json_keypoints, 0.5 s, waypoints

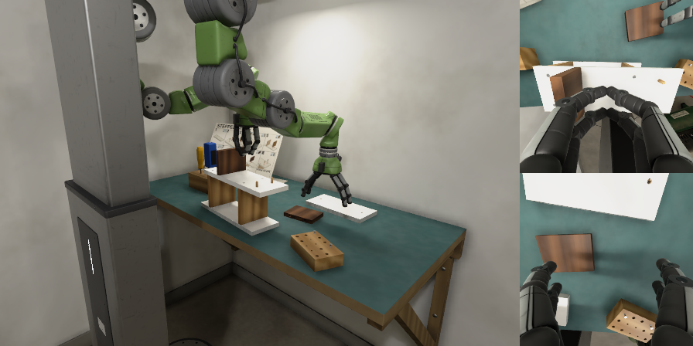R 542 -170 99, 0 0 -100, 14 -99 0, 126, tips 18 -79 144, 18 79 144, -18 79 143, -18 -79 144. L 383 63 250, 0 0 -100, -10 -99 0, 0, tips 18 7 146, 18 -6 146, -18 -5 146, -18 8 146. Base. Camera -381 -788 503, 67 69 -28, 72 -70 0
{"right": {"points": [542.1, -169.7, 218.9, 532.5, -97.8, 98.6, 552.3, -242.5, 99.1], "thumb": [18.3, -78.7, 143.5], "index": [18.4, 79.1, 143.9], "middle": [-18.4, 79.0, 143.5], "ring": [-18.4, -78.6, 143.8]}, "left": {"points": [382.8, 63.2, 369.7, 382.0, 53.1, 249.7, 384.1, 73.0, 249.7], "thumb": [18.2, 6.6, 146.0], "index": [18.4, -6.2, 146.2], "middle": [-18.4, -5.1, 145.8], "ring": [-18.4, 7.8, 145.6]}, "base": [0.0, 0.0, 0.000]}

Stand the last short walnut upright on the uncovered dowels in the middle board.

{"right": {"points": [550.4, -76.7, 185.1, 540.7, -4.5, 65.0, 560.4, -149.2, 65.2], "thumb": [18.4, -78.7, 143.5], "index": [18.4, 79.4, 143.8], "middle": [-18.4, 79.0, 143.4], "ring": [-18.4, -79.4, 143.8]}, "left": {"points": [382.7, 63.7, 369.6, 382.0, 53.6, 249.6, 384.1, 73.5, 249.6], "thumb": [18.2, 3.6, 144.7], "index": [18.4, -2.4, 144.6], "middle": [-18.4, -0.5, 143.9], "ring": [-18.4, 4.0, 144.3]}, "base": [0.2, 0.2, 0.000]}
